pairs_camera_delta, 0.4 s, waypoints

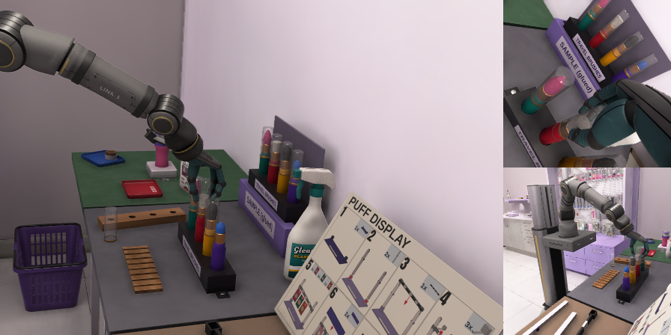R -102 60 1302, -7 95 29, 80 -12 58, 22, tips 13 21 104, 18 55 105, 3 56 105. Base. Camera 623, 9 -94 -32

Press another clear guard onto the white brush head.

position x=-1 y=+3 z=+1 rotation rx=-0.1 ry=+0.9 rz=+0.3 grip=-15 thumb thumb_x=+0 thumb_y=+9 thumb_z=-2 index index_x=+0 index_y=-4 index_z=-1 middle middle_x=+1 middle_y=-5 middle_z=-2 | base forward=+0 left=+0 turn_left=+0.0
